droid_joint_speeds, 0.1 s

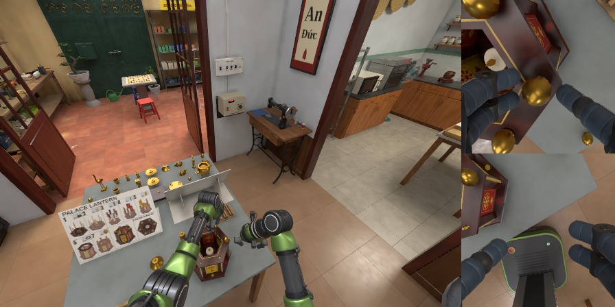R joints -5 -3 121 38 -99 109, 463 -129 1096, 17 -2 -99, -9 -100 0, 53, tips 0 -36 145, 12 35 146, -12 34 146. L joints -20 28 62 6 -63 168, 623 15 986, -18 10 -98, 84 -51 -20, 31, tips 0 25 145, 12 -24 147, -12 -24 147. Torso joints 822. Base. Head -6 38. Camera 120 -10 1841, 78 -9 -62, -11 -99 0

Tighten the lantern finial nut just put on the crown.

[0.00, 0.00, 0.00, 0.00, 0.00, 0.00, 0.58, 0.000, 0.000, 0.000, 0.000, 0.000, 0.000, 0.000, 0.000, 0.000, -0.02, 0.00, -0.01, -0.01, -0.01, -0.06, 0.77, 0.000, -0.019, 0.000, 0.000, 0.025, 0.000, 0.000, 0.026, -0.005, 0.000, 0.000, 0.000, 0.00, 0.00, 0.00]
